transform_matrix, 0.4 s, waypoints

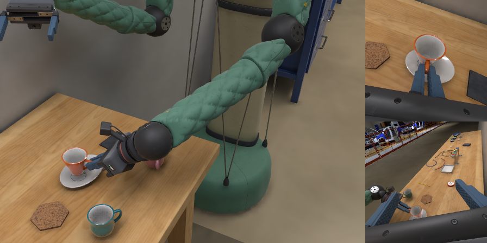R 884 -277 346, 84 48 -26, 50 -87 1, 110. L 955 -60 67, 10 -80 -59, -99 -12 0, 8. Camera 1545 451 767, -73 -33 -60, -43 90 3
right matrix: 0.219 0.500 0.838 0.884 0.139 -0.866 0.480 -0.277 0.966 0.012 -0.259 0.346; gripper: 0.110
left matrix: 0.069 -0.993 0.100 0.955 -0.587 -0.121 -0.801 -0.060 0.807 -0.003 -0.591 0.067; gripper: 0.008

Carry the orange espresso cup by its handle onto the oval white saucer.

right matrix: 0.218 0.500 0.838 0.884 0.140 -0.866 0.480 -0.277 0.966 0.013 -0.259 0.346
left matrix: 0.070 -0.992 0.101 0.954 -0.585 -0.123 -0.801 -0.060 0.808 -0.003 -0.590 0.056; gripper: 0.000
